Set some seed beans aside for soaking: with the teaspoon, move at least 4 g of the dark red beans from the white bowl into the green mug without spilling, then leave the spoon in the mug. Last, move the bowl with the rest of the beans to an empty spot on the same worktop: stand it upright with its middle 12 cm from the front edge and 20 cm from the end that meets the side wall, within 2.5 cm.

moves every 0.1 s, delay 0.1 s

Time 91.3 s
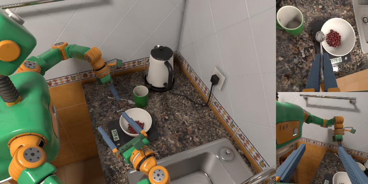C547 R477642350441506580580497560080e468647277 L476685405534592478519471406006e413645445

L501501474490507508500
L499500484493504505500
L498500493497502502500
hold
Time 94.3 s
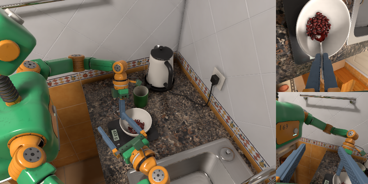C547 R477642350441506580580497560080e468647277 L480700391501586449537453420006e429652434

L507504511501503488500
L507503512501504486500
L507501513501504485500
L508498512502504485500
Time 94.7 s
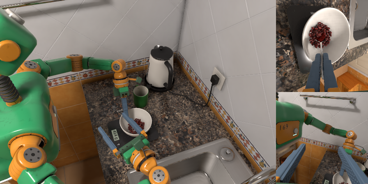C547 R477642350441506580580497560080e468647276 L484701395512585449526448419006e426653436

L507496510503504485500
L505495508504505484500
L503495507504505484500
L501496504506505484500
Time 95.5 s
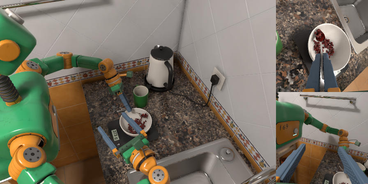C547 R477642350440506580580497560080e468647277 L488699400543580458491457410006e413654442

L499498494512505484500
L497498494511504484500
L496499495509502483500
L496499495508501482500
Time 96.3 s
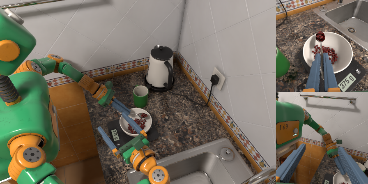C547 R477642350440506580580497560080e468647277 L487697396578557474473493404006e399660441

L496495495502499480500
L496496495501499484500
L497498497501499488500
L498499499
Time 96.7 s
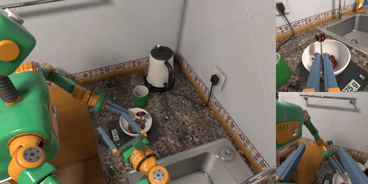C547 R476642350440506580580497560080e468647277 L486695394591534478475503403006e388667435

hold
hold
L499500501500500499500
hold
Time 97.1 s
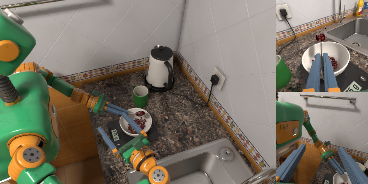C547 R477642350441506580580497560080e468647277 L486694394593530479476505403006e386669432

hold
hold
hold
L499500499
hold
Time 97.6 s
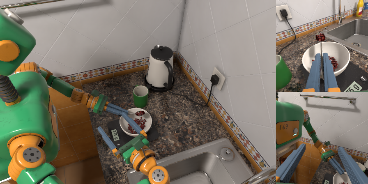C547 R477642350441506580580497560080e468647277 L486694394593529479476505403006e386670432

L499499499
hold
hold
hold
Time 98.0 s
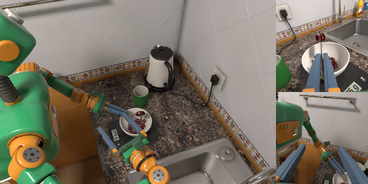C547 R477642350441506580580497560080e468647277 L486694394593529479476505403006e386670432

L499500506500499501500
L499500512500499502500
L499500522499498504500
L499500530498498506500
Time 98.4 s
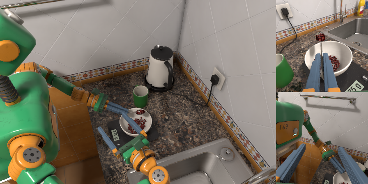C547 R477642350441506580580497560080e468647277 L486694397593531479477504403006e386668434

L499500534498498507500
L499500535499497507500
L498500536499496507500
L498500535498497507500
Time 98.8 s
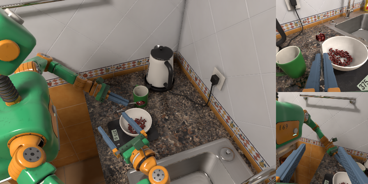C547 R477642350441506580580497560080e468647277 L486695411590540481479499402006e387657442

L499500535498497506500
L499500535499497506500
L499500530499497506500
L499499524499498505500
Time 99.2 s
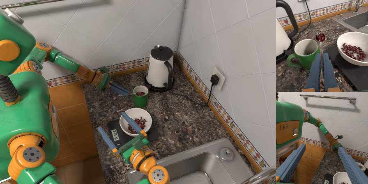C547 R477642350441506580580497560080e468647277 L486696426586548482482495402006e388646447

L499499520499498504500
L499499515499499503500
L499499513499499503500e509485503
L499499510500499502500e507489502
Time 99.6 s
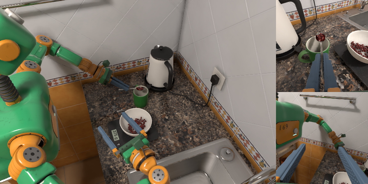C547 R477642350441506580580497560080e468647277 L486696433583553482484492402006e391639449

hold
hold
hold
hold
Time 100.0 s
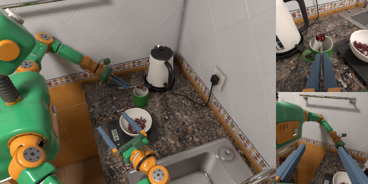C547 R477642350441506580580497560080e468647277 L486696436582555483484493402006e392636449

hold
hold
L499500498
hold
hold
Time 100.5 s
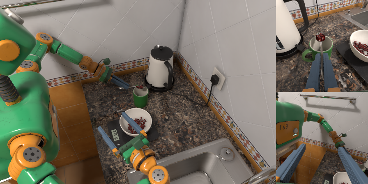C547 R477642350441506580580497560080e468647277 L486696435582555483484492402006e392636449

L499500498498499502500
L498501496496497506500
L498501494494494512500
L499501493491492516500
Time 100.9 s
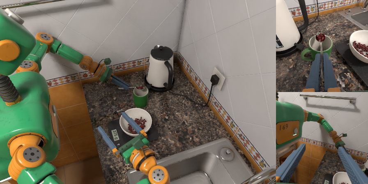C547 R476642351441506580580497560080e468647277 L486696435580557483487489401006e393636449

L500499492488490518500
L500499491485488518500
L501498493481487515500
L501498495477485511500
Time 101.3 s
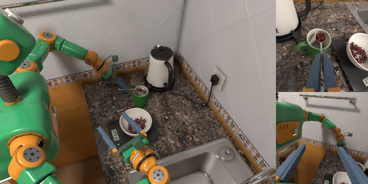C547 R477642350441506580580497560080e468647277 L485696432565574482506472404006e398634449

L501498496474483508500
L502498497472482507500
L503497498472482506500
L503497498472482506500
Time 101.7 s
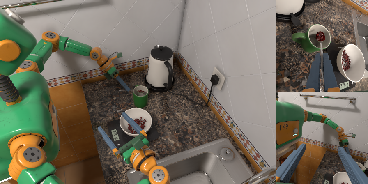C547 R477642350441506580580497560080e468647277 L486696430559574469533442425006e401635449

L503497498472482506500
L503497498472482506500
L503496499472481506500
L503496499473482506500e500514498
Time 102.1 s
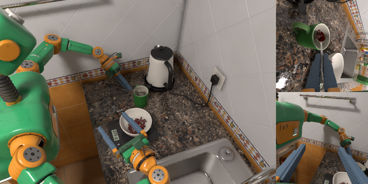C547 R477642350441506580580497560080e468647277 L488694429563564456554423466006e402638449

L502496499477485506500e500514498
L501495499483489505500e502510499
L500487499493497504500e503500500
L498481498503505503500
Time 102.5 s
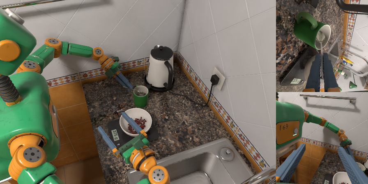C547 R476642351441506580580497560080e468647277 L490692429567554450565424506006e401642448

L496476496512512503500
L493475493517517502500
L491481486521522501500
L490490478524525501500
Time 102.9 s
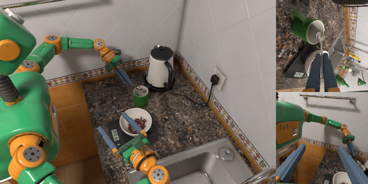C547 R477642351440506580580497560080e468647277 L488683428557564449568428485006e403637449

L490497473526527501500
L490501471526528501500
L489502470526528501500
L489502471526528501500e525488493
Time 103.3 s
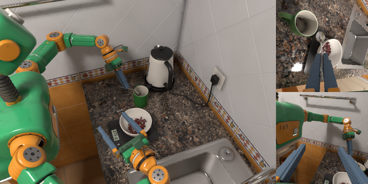C547 R477642350440506580580497560080e468647277 L484681419538583459553444436006e409633448

L489501472526528501500e527487490
L489501472526529501500e531486486
L490501473526529501500
L491500474526528502500
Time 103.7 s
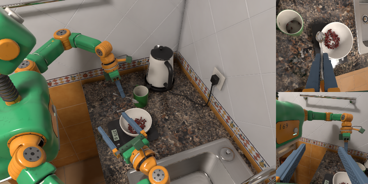C547 R477643350440506580580497560080e468647277 L480682408525595483519478404006e420628444

L491500474525528502500
L492500475525527501500
L493504479521523501500
L495509484516518501500
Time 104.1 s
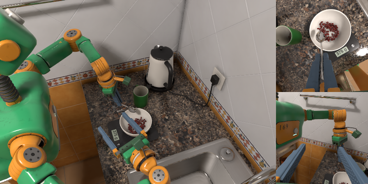C547 R477642350440506580580497560080e468647277 L477682397522597512479517404006e435622433

L496511491509511501500
L497510497
L498506501500501500500
L498502501
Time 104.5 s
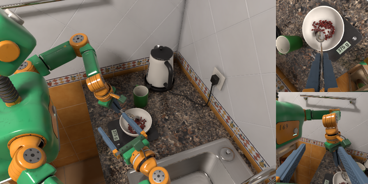C547 R477642350440506580580497560080e468647277 L476686392524594523462531413006e441623426

hold
hold
hold
hold
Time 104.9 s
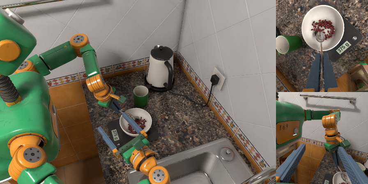C547 R477642350440506580580497560080e468647277 L476687393525594523462531413006e441623426

L499500502
L499500503
hold
L498500501
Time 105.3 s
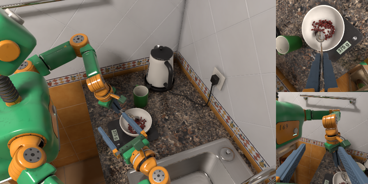C547 R477642350441506580580497560080e468647277 L476687393524594523462531413006e441623426

hold
hold
L499502501502501504500
L500506503505501510500
L501509505509502516500
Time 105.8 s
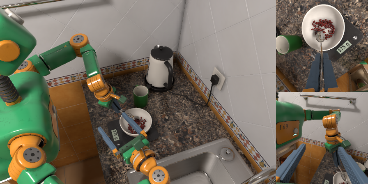C547 R477642350441506580580497560080e468647277 L476687393522594524461531413006e441623426

L502511505511503519500
L502512504510503516500
L501513503507502511500
L499514502504501505500
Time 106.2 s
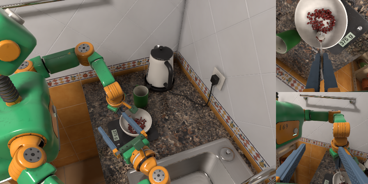C547 R477643350441506580580497560080e468647277 L477692395499593537450532419006e448626414

L498515500501500500500
L500514496499499494500
L502511492499498491500
L504507490499498492500
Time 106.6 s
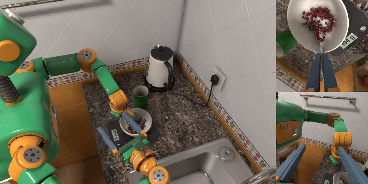C547 R477642350441506580580497560080e468647276 L478698394498592540450533420006e449630411

L507504489499499494500
L508503489499498493500
L507503489498498490500
L505504488497497488500e501498498
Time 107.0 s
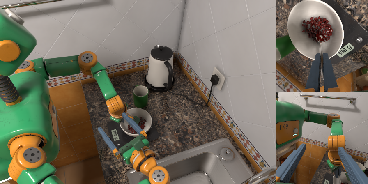C547 R477642350441506580580497560080e468647277 L481700389506592539456538419006e450631408

L504503488497496486500
L505500488496496485500
L506498488495496485500
L505496489494495485500
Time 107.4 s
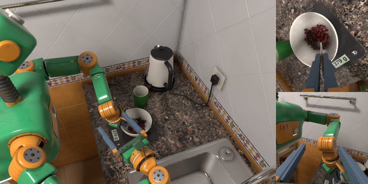C547 R477642350440506580580497560080e468647277 L484701384523590536468542415006e450631408

L503496492493495485500
L502496495492495485500
L500496498491495485500
L499497501488495486500
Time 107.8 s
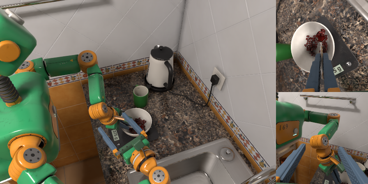C547 R477642350440506580580497560080e468647277 L486700380541587529483538409006e449631410

L499498504486495486500
L500498507485495487500
L500498507485495486500
L500499507486495485500
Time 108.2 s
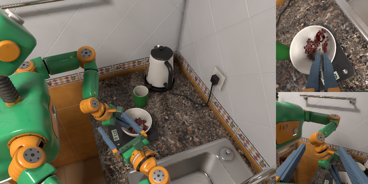C547 R477642350441506580580497560080e468647277 L486698381556581515497521402006e445633420

L499499507488497484500
L498498506489499483500
L498497506489499482500
L498497506491500481500
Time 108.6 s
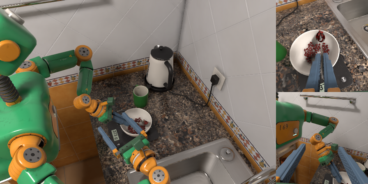C547 R477642350441506580580497560080e468647277 L487698383573568503504501400006e438639429

L497496506492501480500
L497495506494501479500e477525511
L497495506496501480500e473527510
L497495506497502483500e475522507
